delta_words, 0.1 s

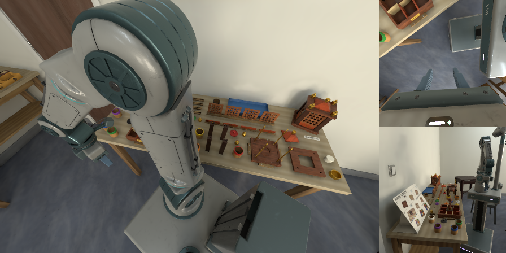R -327 494 232, 0 100 0, 78 0 -63, 51. Base. Head -55 52. Camera 743, 0 79 62, 100 0 0

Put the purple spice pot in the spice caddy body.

R left 1 down 1 away 3 tipaway 0
